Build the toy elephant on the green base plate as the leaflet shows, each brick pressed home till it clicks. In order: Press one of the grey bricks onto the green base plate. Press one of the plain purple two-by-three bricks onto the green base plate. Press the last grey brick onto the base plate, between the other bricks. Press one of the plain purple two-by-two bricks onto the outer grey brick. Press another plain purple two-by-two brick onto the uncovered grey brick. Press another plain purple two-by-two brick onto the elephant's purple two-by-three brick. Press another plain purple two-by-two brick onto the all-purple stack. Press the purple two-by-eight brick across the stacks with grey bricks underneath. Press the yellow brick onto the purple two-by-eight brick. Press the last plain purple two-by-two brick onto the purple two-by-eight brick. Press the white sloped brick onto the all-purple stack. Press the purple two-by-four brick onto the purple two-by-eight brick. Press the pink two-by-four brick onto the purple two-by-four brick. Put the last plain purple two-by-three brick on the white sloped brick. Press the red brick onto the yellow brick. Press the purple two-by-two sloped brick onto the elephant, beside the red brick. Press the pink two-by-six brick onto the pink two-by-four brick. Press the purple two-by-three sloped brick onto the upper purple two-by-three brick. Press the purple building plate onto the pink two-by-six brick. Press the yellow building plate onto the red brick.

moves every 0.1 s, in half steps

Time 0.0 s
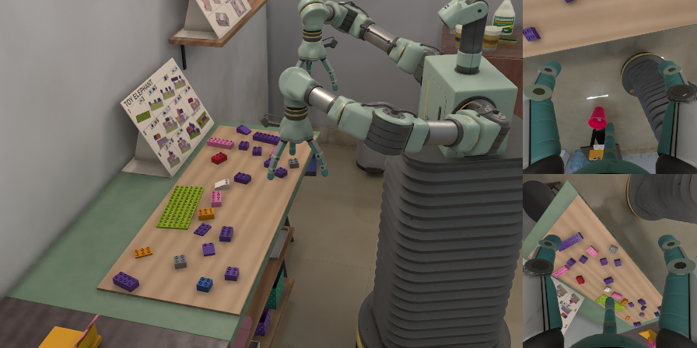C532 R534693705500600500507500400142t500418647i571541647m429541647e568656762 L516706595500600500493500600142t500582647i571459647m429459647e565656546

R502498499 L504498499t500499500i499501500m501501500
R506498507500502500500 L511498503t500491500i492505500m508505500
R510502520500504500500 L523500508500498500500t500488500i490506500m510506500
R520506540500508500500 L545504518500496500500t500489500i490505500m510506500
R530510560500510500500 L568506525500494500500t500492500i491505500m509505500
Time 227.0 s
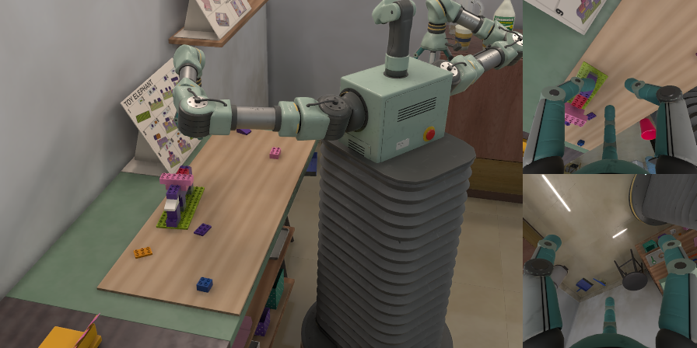C532 R644705752500600500402500480142t500418647i571541647m429541647e704678732 L442716672500600500560500580047t500532646i527484646m473484646e451670601

L554526617502566499500t500497499i496503499m504502499
L553528616502566499500t500501501i501499501m498499501
L553530616502564499500
L552532616500564500500
L552534616500564500500m499499500
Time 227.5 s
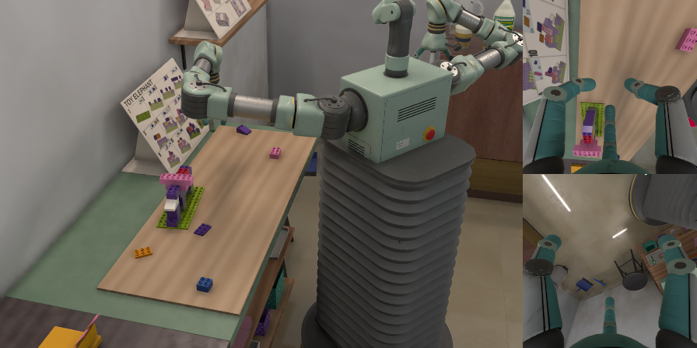C532 R644705752500600500402500480142t500418647i571541647m429541647e704678732 L453724698500600499592500540049t500533647i528484647m472484647e450669626

L552534616502564499500
L552536616502564501500
L551538614502564501500
L551538614502564499500
L550540612502564499500
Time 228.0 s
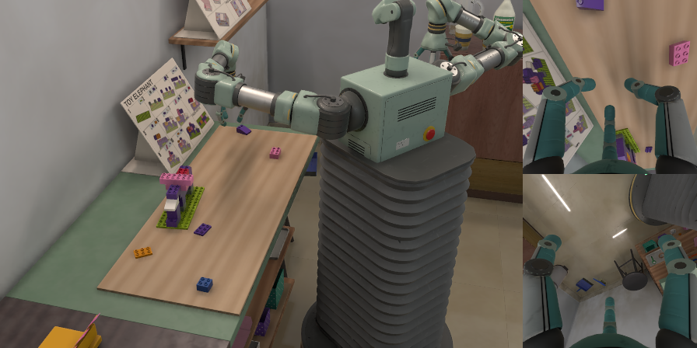C532 R644705752500600500402500480142t500418647i571541647m429541647e704678732 L464732722500600499600500496049t500533647i528484647m472483647e457671652

L550544612502564499500
L550546610502562501500
L544546599502556501500
L537542583501548502500
L526538559500536500500
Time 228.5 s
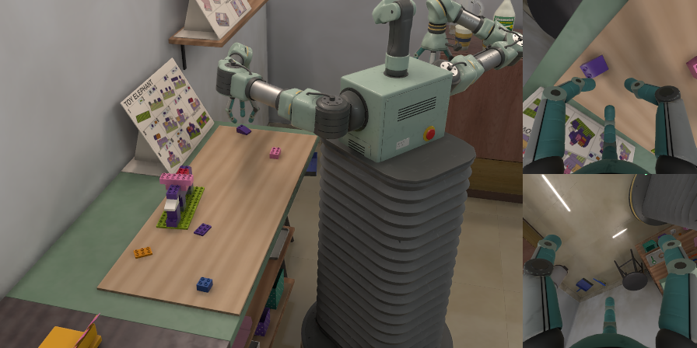C532 R645705753500600500402500480142t500418647i571541647m429541647e704678732 L475743748500600499586500450049t500533647i528484647m472483647e471676676

L516532539502524499500
L507526517502512499500
L503518503
L501510498
hold
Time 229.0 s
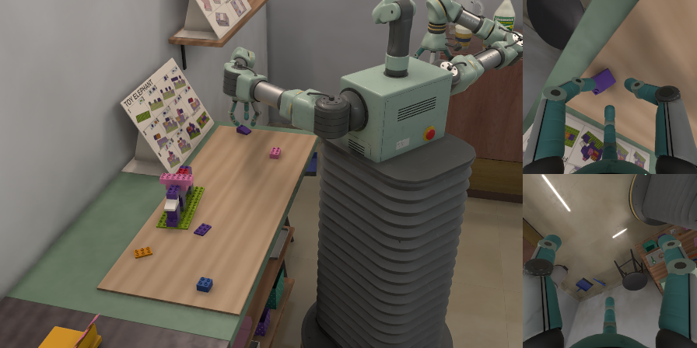C532 R644705752500600500402500480142t500418647i571541647m429541647e704678732 L476748752500600500582500443049t500533647i528484647m472483647e476680682

hold
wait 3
L499496496
L498496494
hold
hold
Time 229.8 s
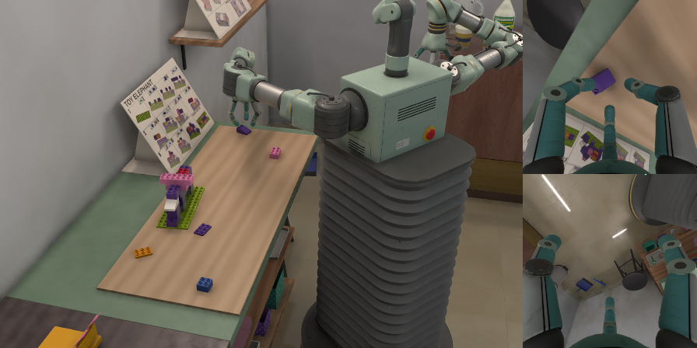C532 R644705752500600500402500480142t500418647i571541647m429541647e704678732 L476748752500600500582500443049t500533647i528484647m472483647e475680681

hold
L501514504
L503528510500502500500
L502538508
L501534504
L499532498
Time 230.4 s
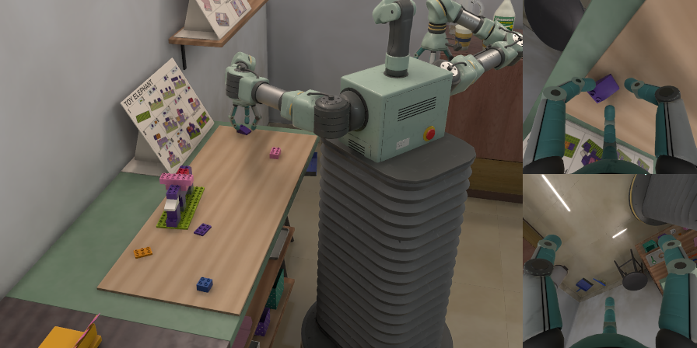C532 R644705753500600500402500480142t500418647i571541647m429541647e704678732 L477753753500600499582500442049t500533647i528484647m472483647e478684683

L501528496
L499520496
L501510496
hold
hold
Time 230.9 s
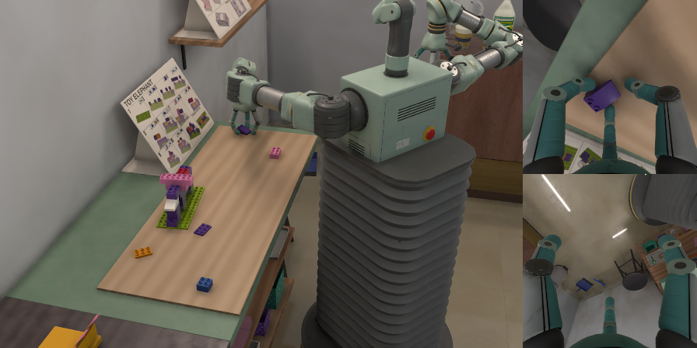C532 R644705752500600500402500480142t500418647i571541647m429541647e704678732 L477759753500600500582500442049t500533647i528484647m472483647e478687684

L499498496
Lt500495500i496502500m504502500
Lt500487500i490506500m510506500
Lt500487500i490506500m510506500
Lt500494500i491506500m510506500
Lt500498499i498501499m502501499
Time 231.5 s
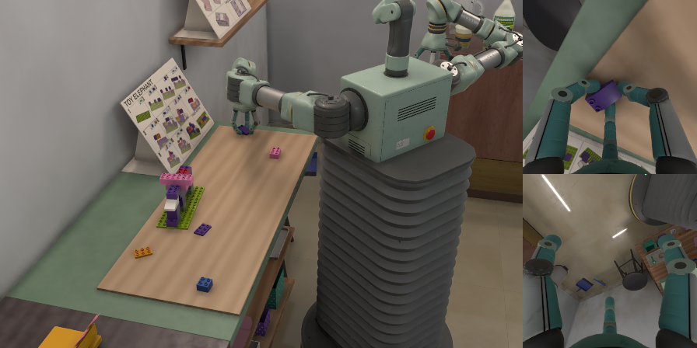C532 R644705752500600500402500480142t500418647i571541647m429541647e704678732 L476758753500600500582500442032t500521647i522488648m478488648e478687684

Lt500496497i492504496m508504496
Lt500489495i485508492m515507492
Lt500485493i479511489m521511489
Lt500487494m520510490
Li480509490
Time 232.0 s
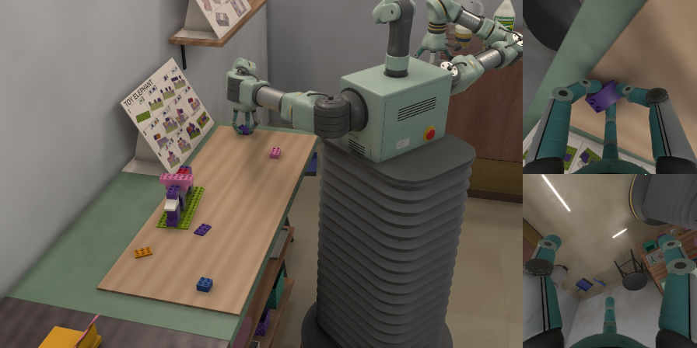C532 R644705752500600500402500480142t500418647i571541647m429541647e704678732 L477759753500600500582500442027t500518645i521490646m479490646e478687684

Lm520509490
hold
Lm520508490
hold
L499496498t500486493i476510488m524510488
L499482496500498500500t500478488i468515479m532515479
L497468490500494500500t500478487i467516478m533516478
L492460473502476499500i468516478m533516478
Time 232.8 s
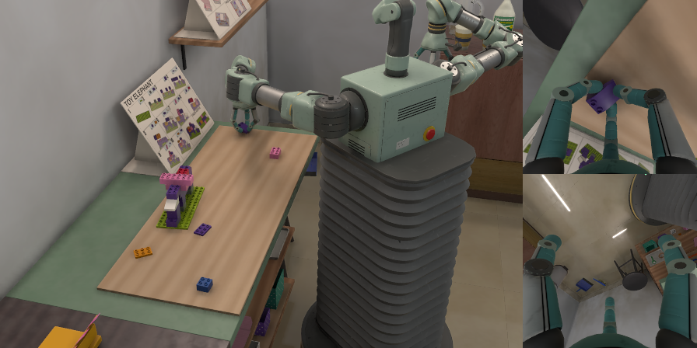C532 R644705753500600500402500480142t500418647i571541647m429541647e704678732 L476755753500600499583500444023t500514644i520491646m479491646e478685683

L486458454502456499500i469516479m532515479
L478460434500434500500t500482489i469515479
L473460423499420498500e442488432
L470464415499414496500e442498424
L468466414499412498500e447498420
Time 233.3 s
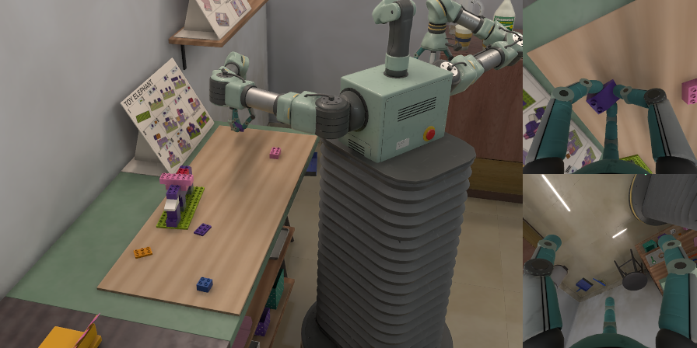C532 R644705752500600500402500480142t500418647i571541647m429541647e704678732 L471747738501600500600499495023t500514644i520491645m479492646e465681669

L470470413499412498500
L470470415499410498500
L470470415501410498500
L470470415501410498500
L470472413501412498500
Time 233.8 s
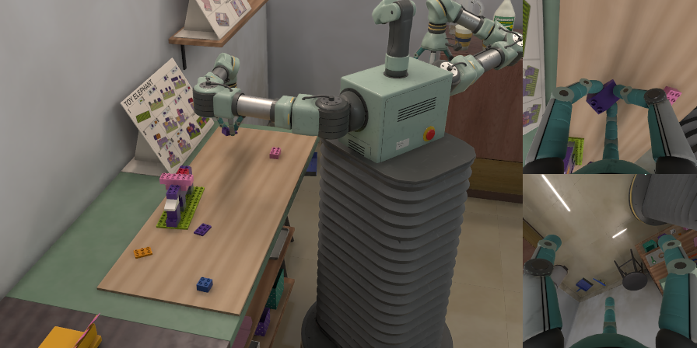C532 R644705752500600500402500480142t500418647i571541647m429541647e704678732 L464741719502600502580497560023t500514644i520491645m479492646e455680650

L470474415501412498500
L470476415501410498500i469515480m532513480
L470476415501410498500
L470476413501410498500
L470476413502412499500
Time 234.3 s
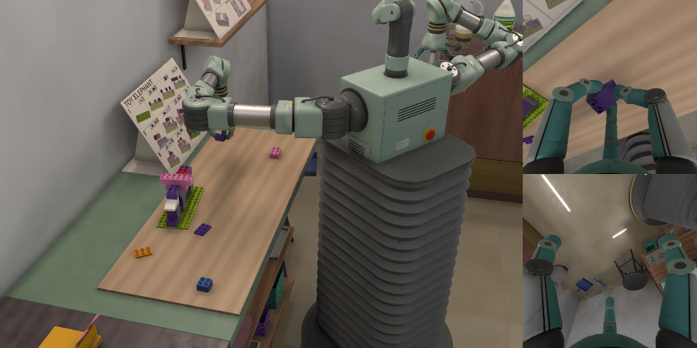C532 R644705752500600500402500480142t500418647i571541647m429541647e704678732 L457736701501600505523495597023t500514644i520491645m479492646e450681630

L470476415500412500500
L470476415500412500500
L471478417502410499500
L471478417502410499500
L472478414502410499500
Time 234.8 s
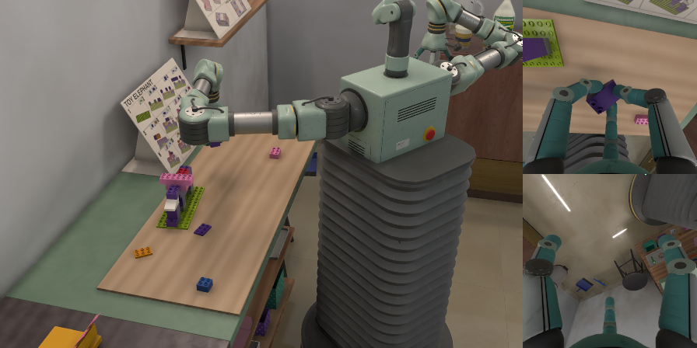C532 R644705752500600500402500480142t500418647i571541647m429541647e704678732 L451731682498600506456494589023t500514644i520491645m479492646e449681611

L470478415500412500500
L472480414501412502500
L471480417501412502500
L473482416501412502500
L473482416500412500500
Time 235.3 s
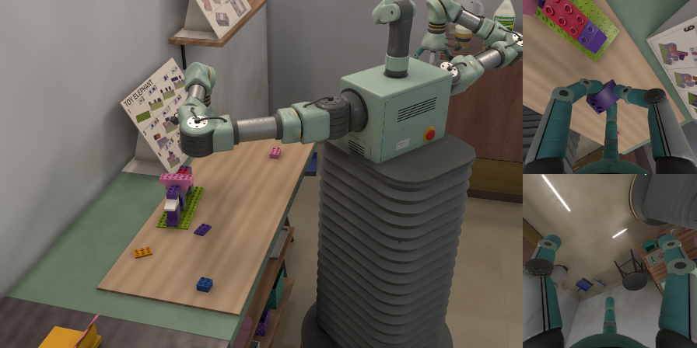C532 R644705752500600500402500480142t500418647i571541647m429541647e704678732 L444727665494600504412493547023t500514644i520491645m479492646e452681594

L471482417501412502500
L471482417501410502500
L470484415499410502500
L470484415499410502500
L471486417499412502500
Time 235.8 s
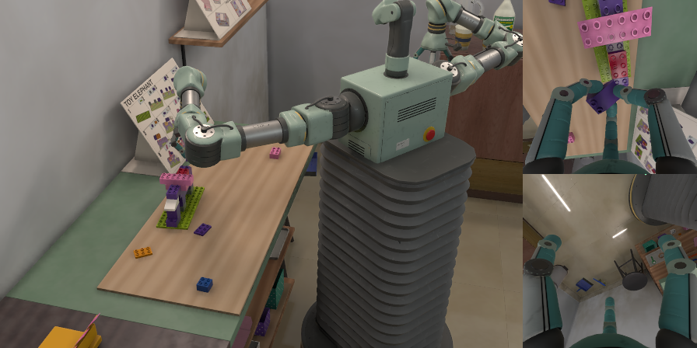C532 R644705752500600500402500480142t500418647i571541647m429541647e704678732 L437724645491600498404491473023t500514644i520491645m479492646e457680580

L471488417501412502500
L471490417498412501500
L471490417498412501500t500481488m533512479
L471494417498412501500
L471498417499412502500
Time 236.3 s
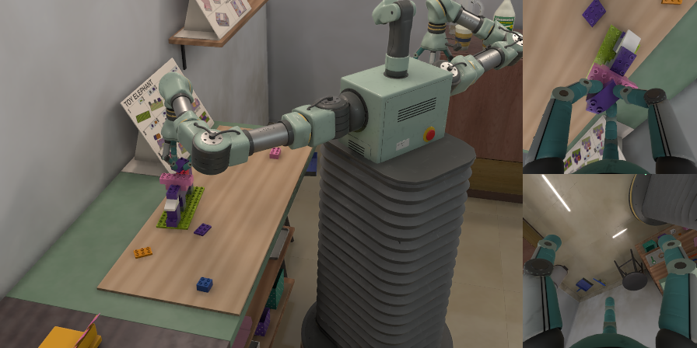C532 R644705752500600500402500480142t500418647i571541647m429541647e704678732 L430722626495600492443490418023t500514644i520491645m479491646e462680570

L475502424498420501500
L479508435498432501500
L484516453498450501500
L490522467498466501500
L495528483498482501500
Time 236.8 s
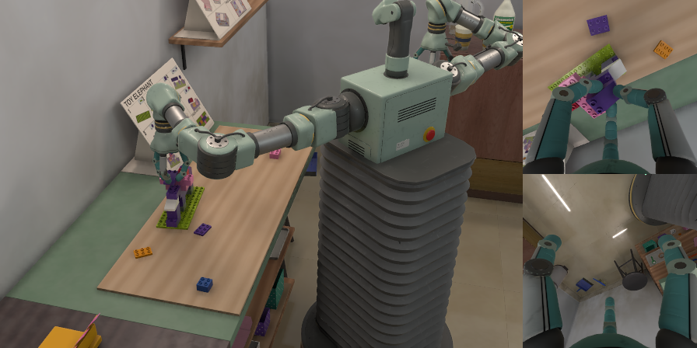C532 R644705752500600500402500480142t500418647i571541647m429541647e704678733 L426725615498599489482489402023t500514644i520491645m479491646e466679564

L500528492
L501524498
L502514499
L502506499
L502500499502500501500
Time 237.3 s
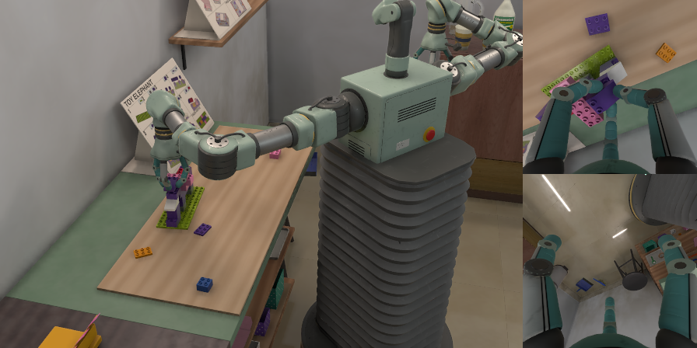C532 R644705752500600500402500480142t500418647i571541647m429541647e704678733 L426730614498599489485488402023t500514644i520491645m479491646e467680563

hold
hold
L502496499500500500500
hold
hold
L501498498
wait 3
L502498499
L502498501
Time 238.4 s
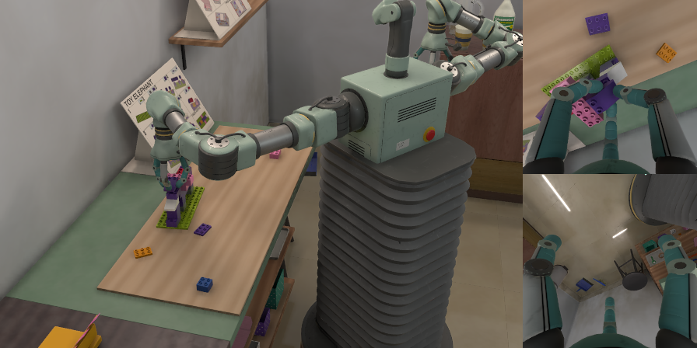C532 R644705752500600500402500480142t500418647i571541647m429541647e704678733 L426730614498599489485489402023t500514644i520491645m479491646e467679563

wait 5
Li469514480
hold
hold
L505500503498500501500
L508502506
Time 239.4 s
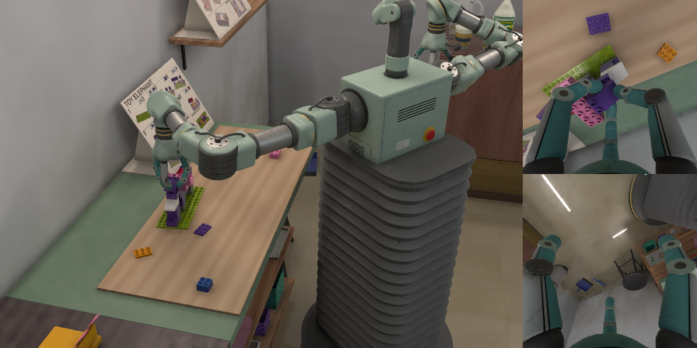C532 R644705752500600500402500480142t500418647i571541647m429541647e704678733 L426730614498599489485489402023t500514644i520491645m479491646e467680563

L509504508496498501500
L506504505
L505506503
L504508499
L502506499
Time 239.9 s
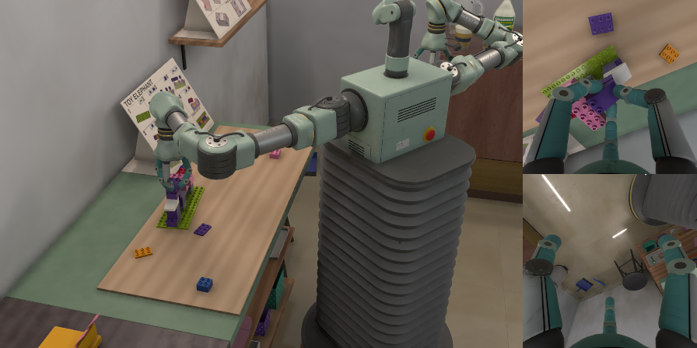C532 R644705752500600500402500480142t500418647i571541647m429541647e704678733 L427732615498599487486487402023t500514644i520491645m479491646e466680564

L501502502
L502500501
L504500501
L504504499
L503508497
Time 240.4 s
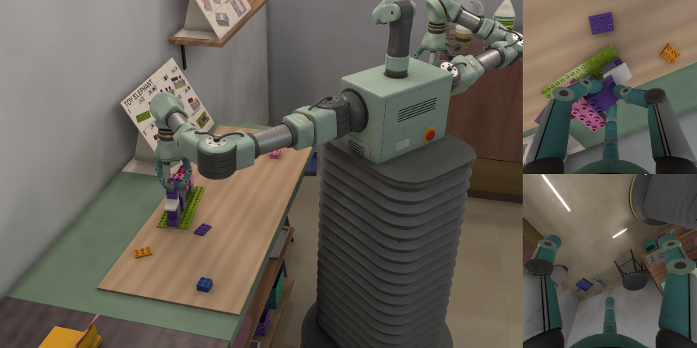C532 R644705752500600500402500480142t500418647i571541647m429541647e704678733 L427732615498599487487487402023t500514644i520491645m479491645e466680564

L501516498
L501526498
L501526498500500500500t500480487i468514480m534512479
L501526498t500481489i468516479m532515479
hold
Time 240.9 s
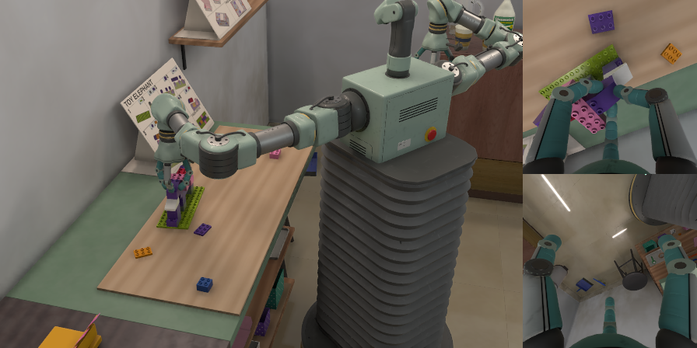C532 R645705752500600500402500480142t500418647i571541647m429541647e704678733 L427734615496599488487487402023t500515643i520492645m479492645e466680564

hold
hold
L501510496t500490495i483508492m518508492
L501498496t500499500i499500500m501500500
L501496496t500501500i501499500m499499500
Lt500503500i502499500m498498500
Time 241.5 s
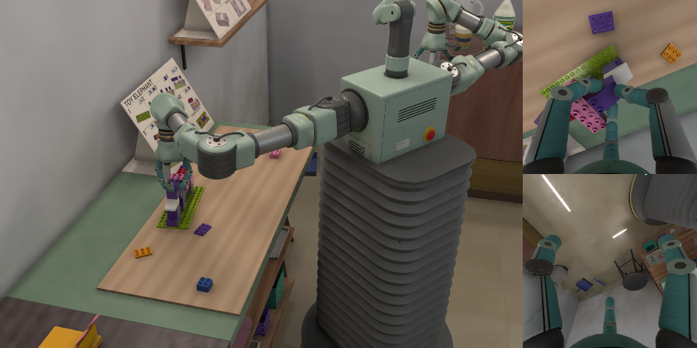C532 R644705752500600500402500480142t500418647i571541647m429541647e703678733 L427733616497599487486487402027t500516643i522491646m477492646e466680564

Lt500504500i502498500m498498500
Lt500509501i503497500m497496500
Lt500512503i504495501m497495501
Li502496501
Li501497501m499497501
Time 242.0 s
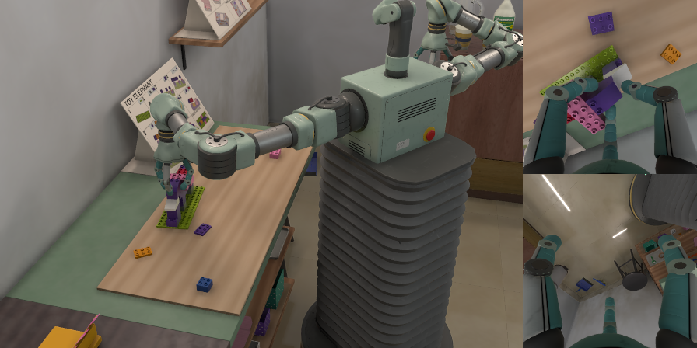C532 R644705752500600500402500480142t500418647i571541647m429541647e704678733 L427733615498599487486487402042t500528646i526486646m474486646e466680564

L502490499t500502501
L502480499
L503468497502500499500
L507460494504500499500
L513458488512500498500
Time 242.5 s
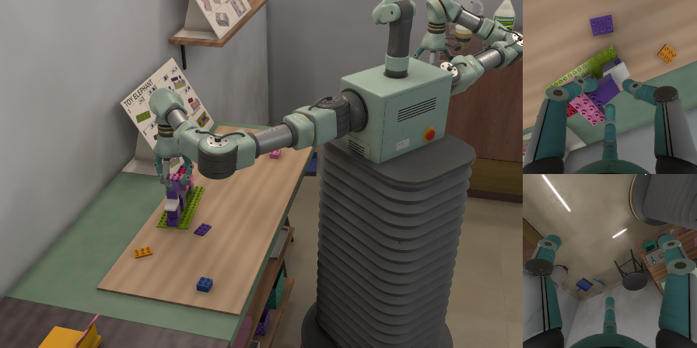C532 R644705752500600500402500480142t500418647i571541647m429541647e704678733 L427728615498599489486489402043t500529646i526486647m474485647e467679563

L520464482518500497500e522504468
L521478481518500497500
L518490484514500498500
L512496492508500498500
hold
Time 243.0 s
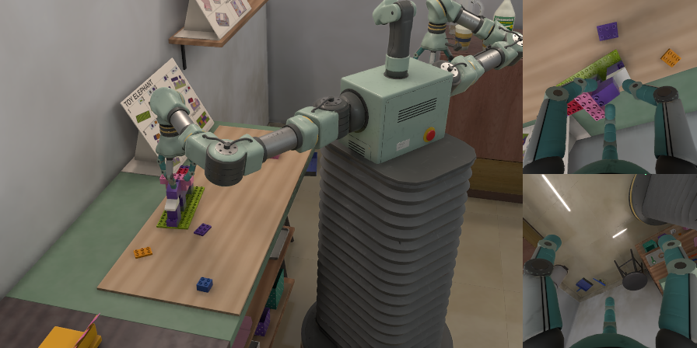C532 R644705752500600501402500480142t500418647i571541647m429541647e704678733 L431725612500600500486500401043t500529646i526486647m474485647e471680557

L502498499502500499500
hold
hold
Lt500501500i501499500
Lt500508503i507496502m494496502
Lt500525505i521487504m479488504
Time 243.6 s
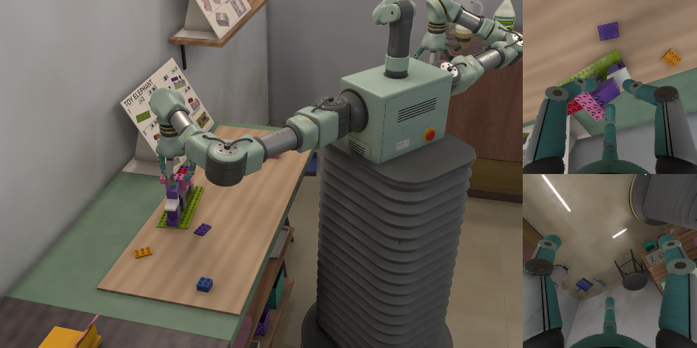C532 R644705752500600500402500480142t500418647i571541647m429541647e704678733 L431725612500600500486500401044t500530646i526485647m474485647e472680557

Lt500541503i533481503m467480503
Lt500543497i537478498m464479498
Li528484496m473484496
Lt500515496
Lm493496498
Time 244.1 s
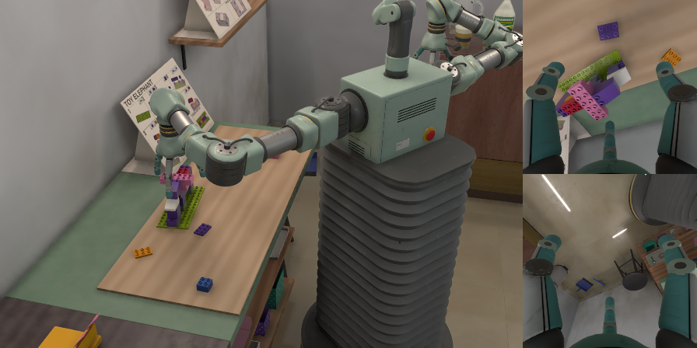C532 R644705752500600500402500480142t500418647i571541647m429541647e704678733 L431725612500600500486500401142t500581647i569460648m431460648e472680557

hold
hold
L503490497t500494500i497502499m503502499
L505482496500502500500t500487500i490506500m510506500
L507476494500504500500t500488500
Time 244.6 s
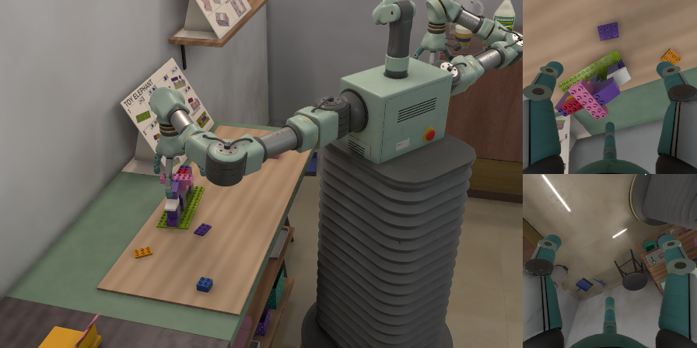C532 R644705752500600500402500480142t500418647i571541647m429541647e704678733 L431724612500600500486500401138t500577647i567462647m433462647e472680557

L510476491500506500500t500490500i491505500m509505500
L520476484500510500500t500493500i491505500m509505500
L529480477500516500500t500495500i491505500m509505500
L536486473500520500500t500495500i491505500m509505500
L539498470500520500500t500494500i491505500m509505500
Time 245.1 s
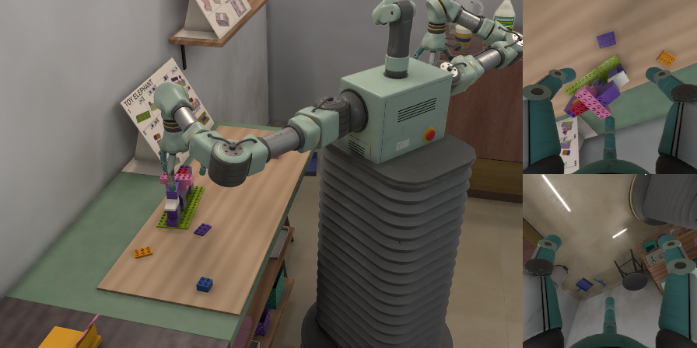C532 R644705752500600500402500480142t500418647i571541647m429541647e704678733 L435719609500600500477500403108t500564647i553470647m448470647e475679553

L541516469500522500500t500493500i491505500m509505500e532508467
L540534467500522500500t500492500i491505500m509505500e536514466
L539550470500522500500t500492500i490506499m510506499e535520464
L534558473500518500500t500492499i490506495m510506495
L527564477500514500500t500492500i490506492m510506491
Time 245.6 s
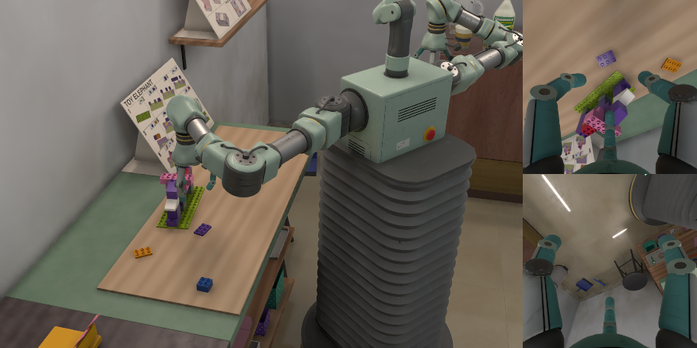C532 R644705752500600500402500480142t500418647i571541647m429541647e704678733 L444727602500600500461500408078t500553647i539478646m462478646e483682546

L521566481500512500500t500492500i489507487m511506487
L517564487500510500500t500488494i494504492m504502494
L514560490t500488490i497502494m504502494
L508556493500504500500t500489488i498501497m502501497
L507552494t500491495i496502498m504502497e506522498
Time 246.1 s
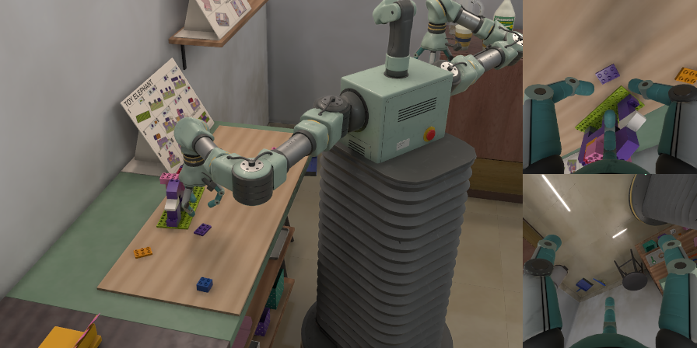C532 R644705752500600500402500480142t500418647i571541647m429541647e704678733 L447742599500600500455500411051t500536638i528484634m472484634e488685542

L505544496t500491500i488506494m511506494
L503534497t500501502i499500500m500501500
L503528497500502500500t500501496m498499501
L501524498t500501495i506497502
L501520498t500499496
